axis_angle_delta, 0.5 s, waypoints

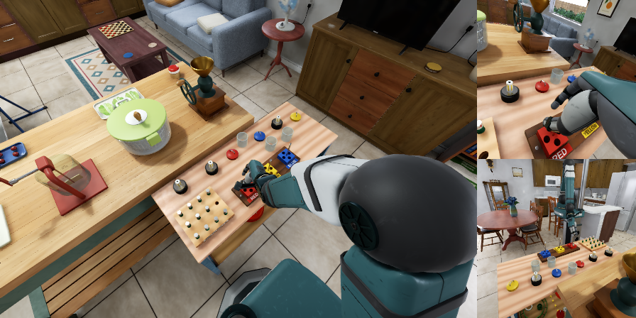R 226 484 136, -25 37 -90, 79 62 4, 10, tips 15 30 124, 16 64 126, 6 45 71. Base. Head 50 57. Camera -15 226 805, 35 42 -84, 77 -64 0

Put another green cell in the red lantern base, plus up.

position: -7.7 -1.4 -1.4; rotation: -0.34 -0.43 0.83 34.2; gripper: 1.2; thumb: 0.0 -0.2 0.0; index: 0.0 0.2 0.0; middle: 0.0 -0.2 0.3
base: 0.0 0.0 0.0
